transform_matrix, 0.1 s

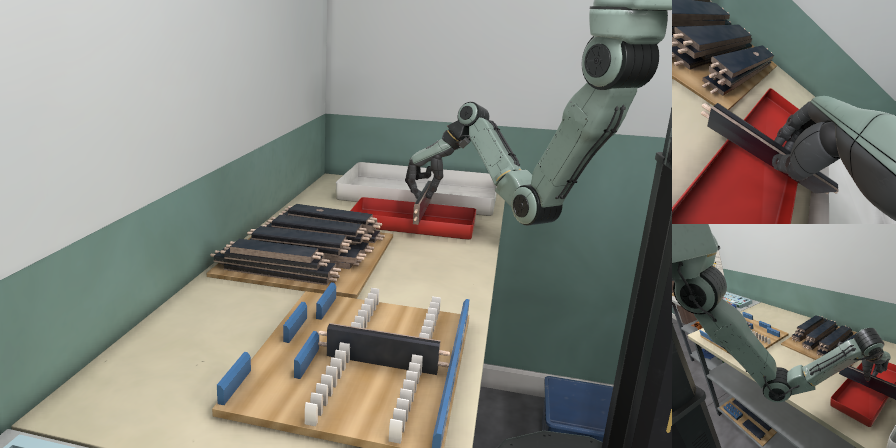R 473 -392 922, 0 0 -100, 100 -10 0, 11, tips 20 41 148, 31 70 150, 8 70 149, -13 49 76. Base. Camera 416 1432 1443, 16 -93 -33, -98 -18 2
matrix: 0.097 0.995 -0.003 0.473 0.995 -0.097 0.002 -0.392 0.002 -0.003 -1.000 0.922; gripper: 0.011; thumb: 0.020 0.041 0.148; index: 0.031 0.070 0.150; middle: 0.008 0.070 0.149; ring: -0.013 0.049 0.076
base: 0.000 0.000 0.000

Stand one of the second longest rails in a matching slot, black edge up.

matrix: 0.098 0.995 -0.002 0.473 0.995 -0.098 0.002 -0.392 0.001 -0.002 -1.000 0.926; gripper: 0.000; thumb: 0.022 0.061 0.140; index: 0.029 0.058 0.146; middle: 0.007 0.060 0.144; ring: -0.013 0.049 0.074
